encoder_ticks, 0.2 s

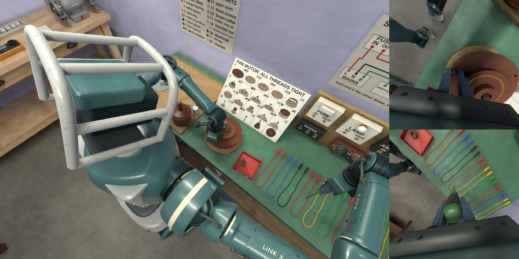R joints 118 83 -111 92 -86 97 -54, 401 -508 272, 0 0 -100, 89 -46 0, 29. L joints 87 5 -109 97 -96 71 -156, 365 -44 93, 0 0 -100, 93 36 0, 17. Torso joints 449. Base. Camera -10 -288 928, 36 37 -85, 67 -74 -3
3386,2990,788,3095,1066,3148,1433,29,3038,2109,804,3151,958,2857,277,17,449,0,0,2048

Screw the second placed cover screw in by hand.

3387,2990,789,3096,1066,3149,1434,0,3052,2118,815,3167,969,2868,287,17,449,0,0,2048
